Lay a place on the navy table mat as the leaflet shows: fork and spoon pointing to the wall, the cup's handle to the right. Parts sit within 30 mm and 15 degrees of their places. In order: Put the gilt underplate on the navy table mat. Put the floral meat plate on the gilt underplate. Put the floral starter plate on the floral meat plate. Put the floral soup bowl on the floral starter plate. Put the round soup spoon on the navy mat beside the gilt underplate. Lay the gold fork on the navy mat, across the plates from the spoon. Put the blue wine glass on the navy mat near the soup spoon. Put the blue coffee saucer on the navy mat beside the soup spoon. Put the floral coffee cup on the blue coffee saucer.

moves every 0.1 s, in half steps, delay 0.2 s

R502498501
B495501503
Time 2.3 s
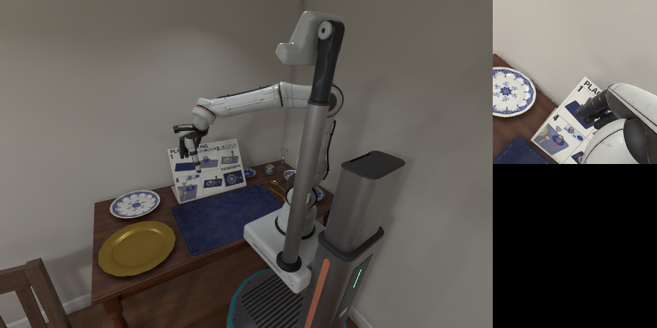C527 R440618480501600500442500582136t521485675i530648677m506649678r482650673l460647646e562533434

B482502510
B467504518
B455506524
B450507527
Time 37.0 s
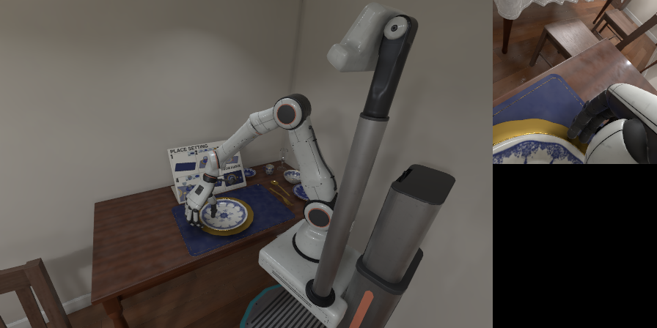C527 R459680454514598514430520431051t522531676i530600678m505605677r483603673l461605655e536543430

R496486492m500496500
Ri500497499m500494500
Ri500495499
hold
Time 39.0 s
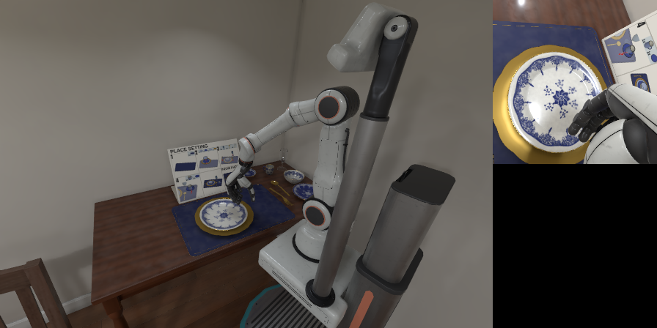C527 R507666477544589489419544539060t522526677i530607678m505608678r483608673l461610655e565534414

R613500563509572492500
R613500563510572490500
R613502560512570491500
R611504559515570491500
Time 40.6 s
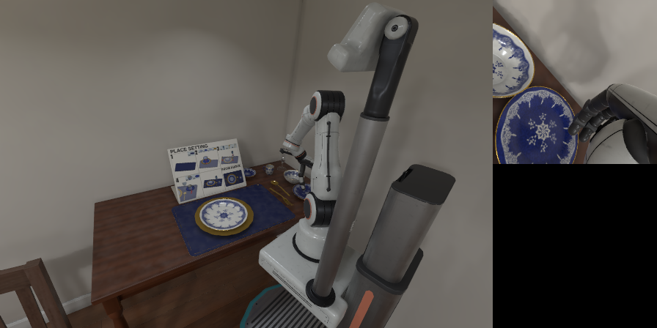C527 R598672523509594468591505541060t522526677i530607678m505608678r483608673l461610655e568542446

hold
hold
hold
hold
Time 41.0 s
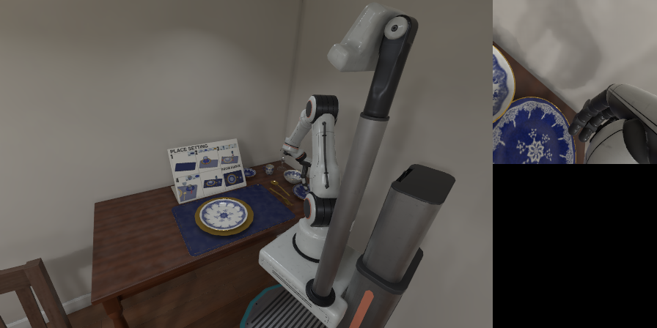C527 R603675526513594468596497529060t522526677i530607678m505608678r483608673l461610655e568546454

hold
R500500497
R498500496
hold
hold
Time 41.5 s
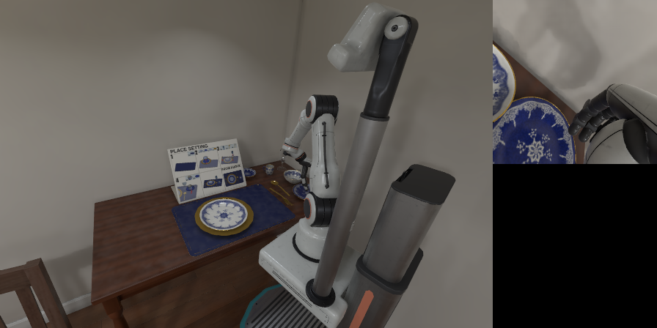C527 R603675526514594468595496530060t522526677i530607678m505608678r483608673l461610655e568546454

hold
R500508497
R498520496
R499534494
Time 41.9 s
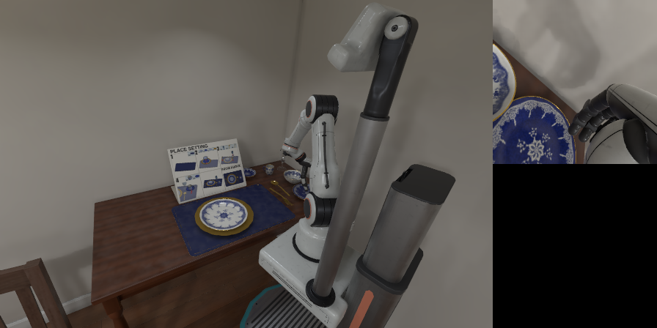C527 R603676525514594468595496530060t522526677i530607678m505608678r483608673l461610655e568546454

R500540490
R505534481
R512522469
R521510448
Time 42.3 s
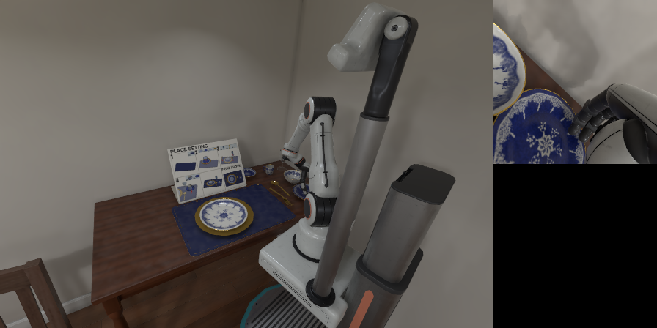C527 R603683524514594468595496530060t522526677i530607678m505608678r483608673l461610655e568548457

R528502428
R535502413t499499500i500501500
R536502409500500500500
R530502419t498498501i499502500
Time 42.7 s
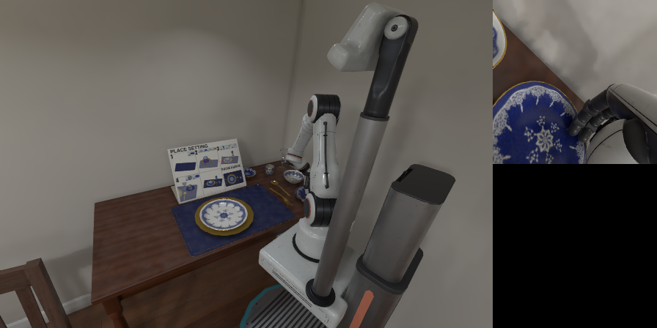C527 R607685512513594469595496530058t522527676i530606678m505608678r483608673l461610655e569545453

R522502439
R514496463i500503500
R508488481497502500500i500503500
R506476492498506506500t499498500
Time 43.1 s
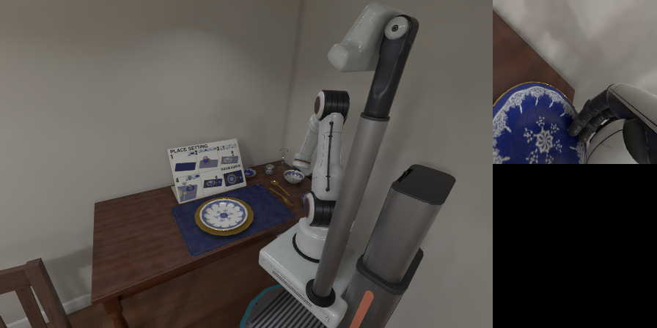C527 R613685497513594469595497530059t521527677i529606678m505608678r483608673l461610655e572540442

R510468497500514513500t500499499i500499500
R521468496500530526500t501500499
R530474491503542538500t501501500
R536476490510550546500
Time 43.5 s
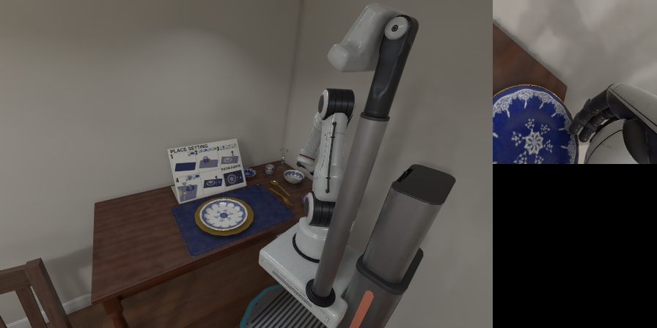C527 R614680495503595468597504522062t521525677i530608678m505608678r483608673l461610655e573538437

R537478485514554547500
R536484480519556548500
R535494474523556546500
R534504466525556542500
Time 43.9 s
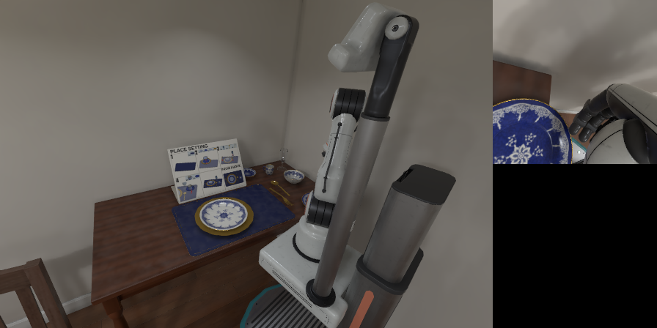C527 R619675493460590485591538486060t521526677i530607678m505608678r483608673l461610655e580537431

R532514459528556542500
R527524455532556537500
R523532454533556536500
R515542461534554531500
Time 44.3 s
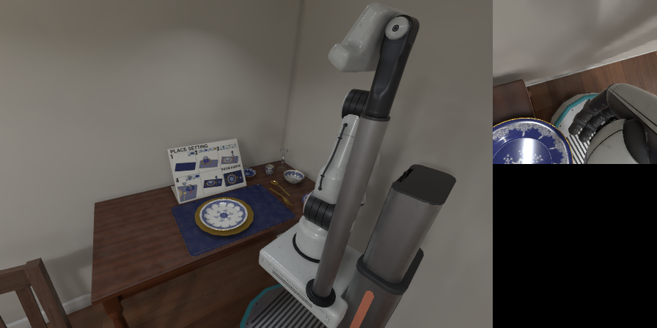C527 R625676488434570526561571464060t521526677i530607678m505608678r483608673l461610655e588537426

R507552472532550527500
R498548483524538518500
R495538491514526511500
R492520497505514504500
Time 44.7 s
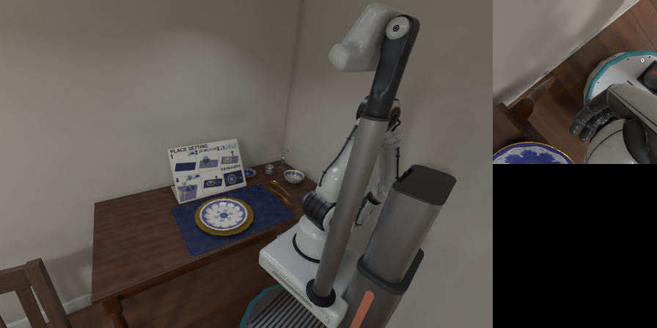C527 R628684483439542567528591468060t521526677i530607678m505608678r483608673l461610655e601540423

hold
hold
hold
hold
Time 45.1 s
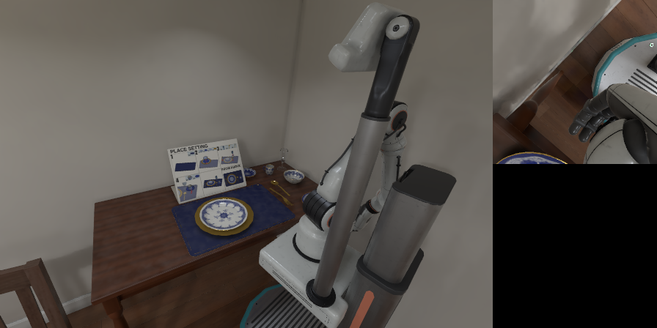C527 R628688483444537574522593471060t521526677i530607678m505608678r483608673l461610655e607542423

hold
hold
R497500500
hold
R497500500
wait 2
R490502503502500501500t500506500i500495500m500494500r500494500l500495500
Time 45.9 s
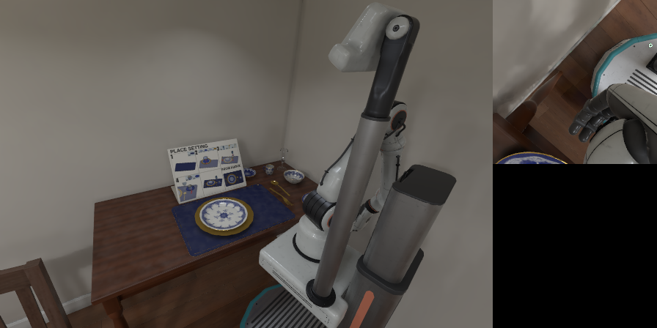C527 R627688483444538574523593470060t521526677i530607678m505608678r483608673l461610655e606542423

R483504509t500512500i500489500m500488500r500488500l500490500
R478504516502500501500t500512500i500489500m500487500r500488500l500489500
R477502520t500510500i500489500m500494500r500494500l500490500
R478502521t500504500i500495500m500495500r500495500
R481502521t500500499i501500500m500498500
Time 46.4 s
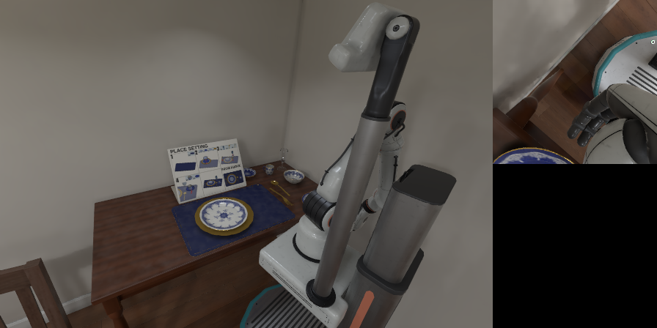C527 R624689485443536574522593471039t521536677i530597678m505596678r483597673l461601655e606542424

R486502517t500505498i500498499m500496499
R489500511t500502500i500498500m500499500
R492500507t500504500m500498500
Rt501509498i500496499m501497499
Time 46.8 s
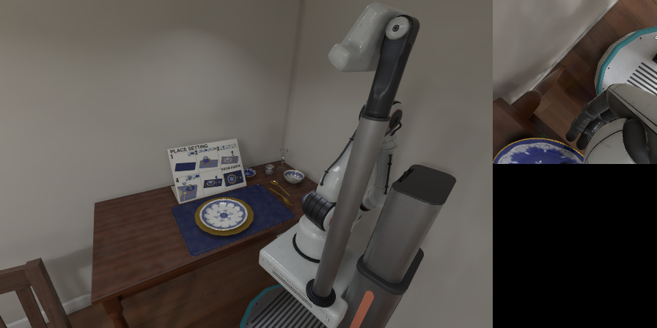C527 R621689490443536574522593471030t522541676i530593678m505592678r483593673l460595655e605542427

Rt500499500i500500501m501500500
Ri500501500m500501500
hold
hold
